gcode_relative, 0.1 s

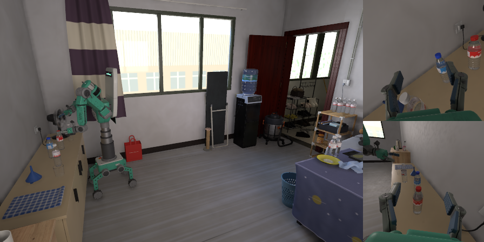R 425 -129 1005, 53 83 -18, 82 -56 -12, 91. L 464 353 967, 82 -54 -17, -57 -80 -20, 91. Base. Camera 424 2490 1621, -50 -81 -29, -85 53 -1

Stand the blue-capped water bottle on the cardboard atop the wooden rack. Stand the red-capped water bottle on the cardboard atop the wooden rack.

T1 G91 G1 X9.4 Y15.3 Z-2.9 A-2.4 B1.4 C-2.2 S83.4
T2 G91 G1 X9.4 Y-15.4 Z-4.6 A0.3 B3.2 C1.9 S83.9
